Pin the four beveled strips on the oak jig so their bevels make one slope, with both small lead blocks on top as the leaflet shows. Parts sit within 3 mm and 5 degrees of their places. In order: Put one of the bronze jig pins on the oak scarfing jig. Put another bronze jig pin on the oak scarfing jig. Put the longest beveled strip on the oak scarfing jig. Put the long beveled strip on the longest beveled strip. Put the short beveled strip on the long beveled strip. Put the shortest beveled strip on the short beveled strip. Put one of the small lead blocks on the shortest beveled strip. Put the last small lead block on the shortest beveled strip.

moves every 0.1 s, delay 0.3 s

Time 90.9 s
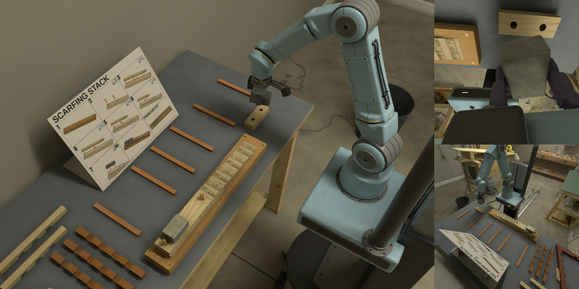C551 R532763500500600500520500598044e584655472

R477497452501482500500
R476497452501483500500
R477496453501483500500
R477496453501483500500
R477496451500483500500
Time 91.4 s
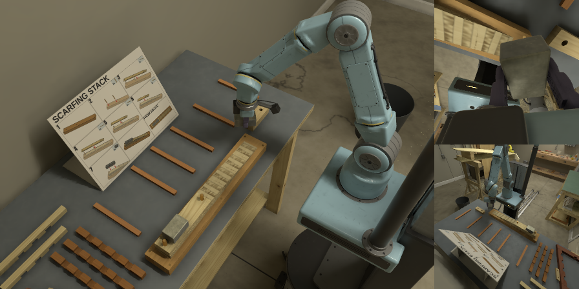C551 R518763474500600500488500599044e578655464

R477497452500483500500
R477497452501483501500
R477496453501483501500
R476496453500482500500
R476496452500483500500
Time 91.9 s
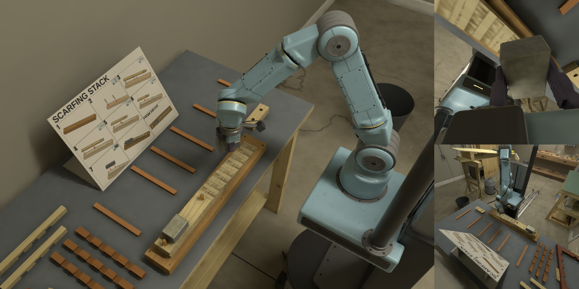C551 R506763450501600500460501592044e569658457

R477497452501483501500
R477497452501483501500
R477499454500483501500
R477504455500484501500
R481509459500486501500
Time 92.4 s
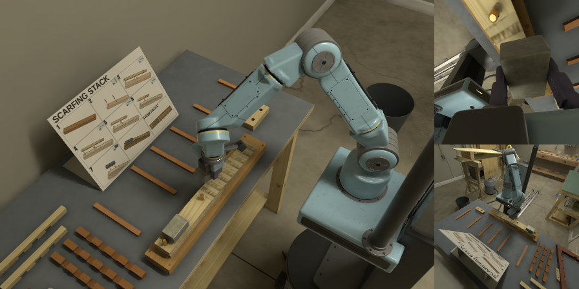C551 R493763424501600500432501573044e556665448

R487514472500490501500
R493516487500495501500
R498514497e490510499
R500511500501500501500
R501505501
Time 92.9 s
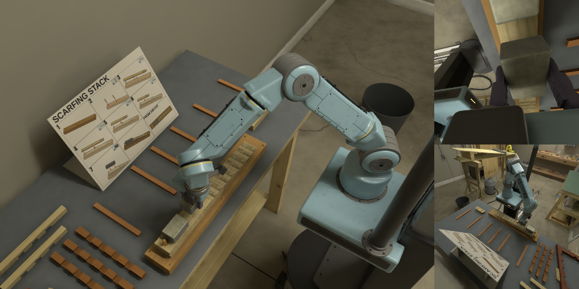C551 R484770406501600499417501556044e545676440

R500501501
R500498501
hold
hold
hold
